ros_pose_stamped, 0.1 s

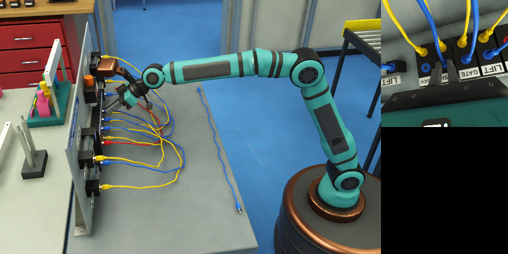R 1061 134 997, 79 22 -58, -27 96 0, 14. Camera 617 1256 1803, 9 -79 -61, -99 -11 0
pose: {position: {x: 1.0614, y: 0.1338, z: 0.9974}, orientation: {x: -0.120, y: 0.879, z: 0.065, w: 0.456}}
gripper: {position: 0.0139}

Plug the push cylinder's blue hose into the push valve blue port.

pose: {position: {x: 1.0602, y: 0.1335, z: 0.9961}, orientation: {x: -0.120, y: 0.879, z: 0.065, w: 0.457}}
gripper: {position: 0.0000}
